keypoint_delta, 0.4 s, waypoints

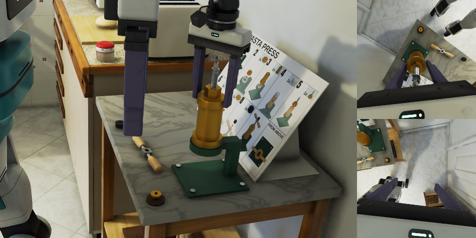R -38 286 599, 0 100 0, 3 0 -100, 128. L 112 430 964, 0 100 0, -86 0 51, 67. Base. Camera 658, 4 45 89, 100 -8 0

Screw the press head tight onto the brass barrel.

R500500500 L500499500561500534439500466 B500500500
